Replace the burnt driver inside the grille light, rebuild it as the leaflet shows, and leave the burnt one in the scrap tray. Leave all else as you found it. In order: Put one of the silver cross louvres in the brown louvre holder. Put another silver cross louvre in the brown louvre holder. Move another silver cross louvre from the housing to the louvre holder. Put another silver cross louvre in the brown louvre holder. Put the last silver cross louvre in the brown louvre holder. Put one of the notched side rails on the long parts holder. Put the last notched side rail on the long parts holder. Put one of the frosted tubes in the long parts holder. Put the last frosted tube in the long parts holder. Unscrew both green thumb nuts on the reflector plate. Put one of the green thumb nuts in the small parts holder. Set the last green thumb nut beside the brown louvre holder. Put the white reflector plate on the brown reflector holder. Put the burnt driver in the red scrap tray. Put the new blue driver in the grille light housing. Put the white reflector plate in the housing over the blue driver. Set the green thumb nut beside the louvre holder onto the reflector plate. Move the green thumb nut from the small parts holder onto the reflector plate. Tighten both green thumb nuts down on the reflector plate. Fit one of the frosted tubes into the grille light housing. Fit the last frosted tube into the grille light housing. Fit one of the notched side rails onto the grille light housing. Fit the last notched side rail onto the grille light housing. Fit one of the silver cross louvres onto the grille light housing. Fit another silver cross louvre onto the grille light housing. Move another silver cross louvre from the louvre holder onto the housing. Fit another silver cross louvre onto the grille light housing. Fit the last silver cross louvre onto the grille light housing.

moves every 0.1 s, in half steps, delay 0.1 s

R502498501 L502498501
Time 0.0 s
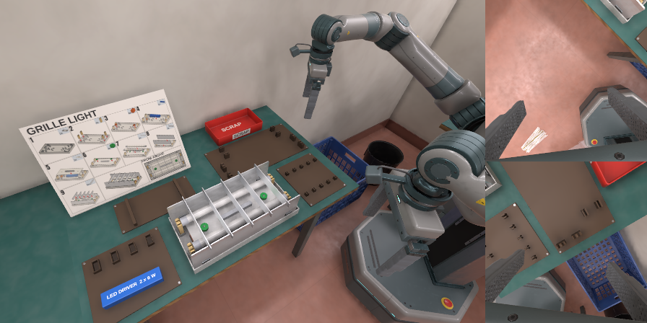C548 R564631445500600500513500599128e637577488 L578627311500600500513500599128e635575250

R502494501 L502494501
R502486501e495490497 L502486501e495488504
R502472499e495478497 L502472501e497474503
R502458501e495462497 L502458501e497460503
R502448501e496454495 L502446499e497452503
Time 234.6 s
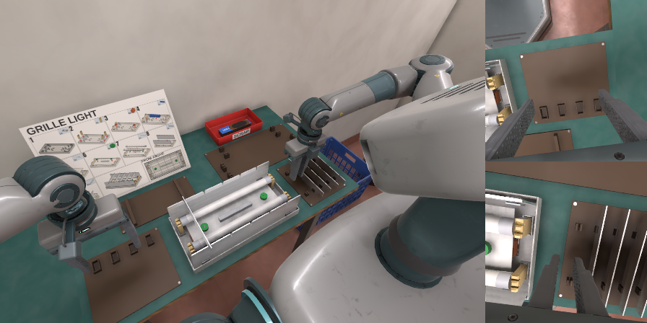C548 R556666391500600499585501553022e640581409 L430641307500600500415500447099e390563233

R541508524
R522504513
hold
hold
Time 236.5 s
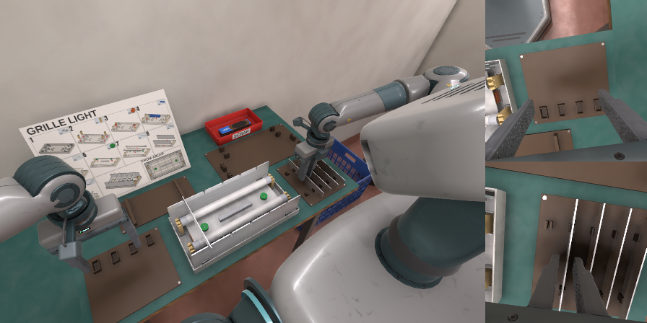C548 R563675395500600500585500553022e644586407 L430641307500600500415500447099e390563233

R501506498
hold
hold
R500498500502500501478
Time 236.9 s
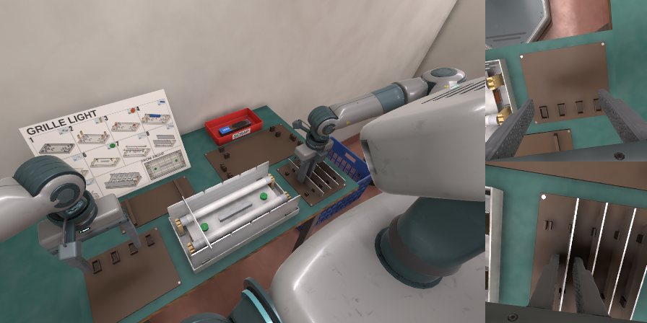C548 R563676395500600500585500553022e644587407 L430641307500600500415500447099e390563233

hold
hold
R501498498
R501496498
R501488498
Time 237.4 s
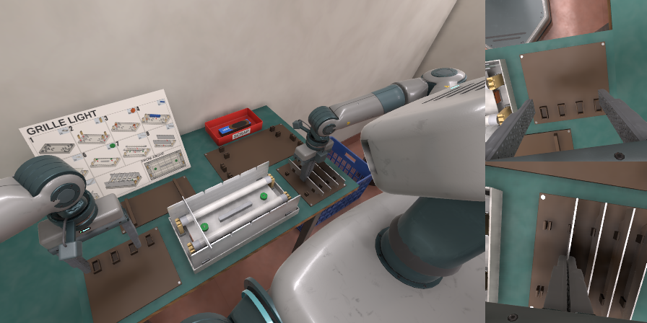C548 R563676396500600500585500553001e644587407 L430641307500600500415500447099e390563233

R501478498e501484498
R501462498e505476499
R499446497e501470498
R492434493
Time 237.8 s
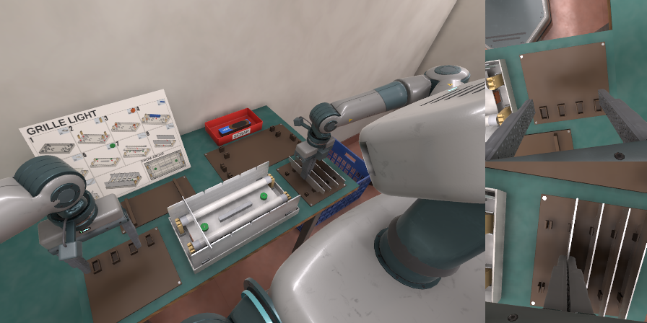C548 R563671396500600501585500553001e645583406 L430641307500600500415500447099e390563233

R482430487
R463428476
R445428463
R425430449e409452532
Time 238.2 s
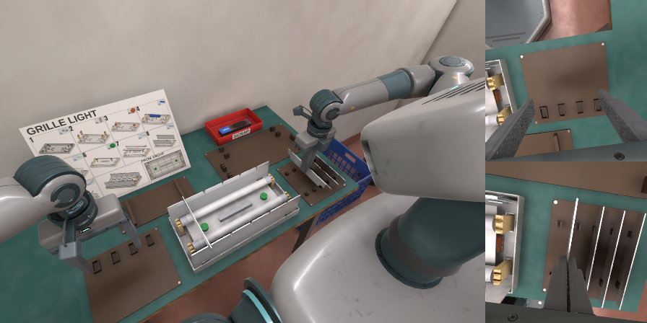C548 R557658392500600501585500553001e639577409 L430641307500600500415500447099e390563233

R413438442e387450534
R406452438e377456532
R405466437e371464526
R403478436
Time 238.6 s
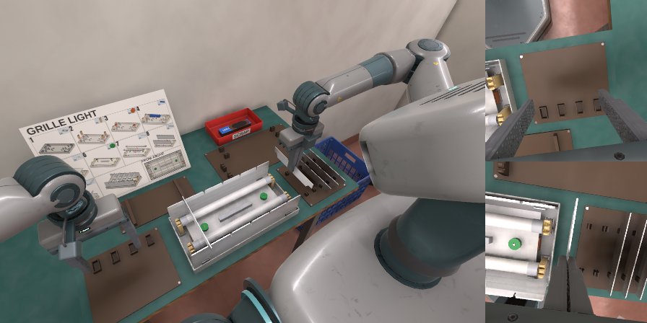C548 R541649382500600501585499553001e618569414 L430641307500600500415500447099e390563233

R403488436
R404494434
R406498435e370490500
R406502435e370496493
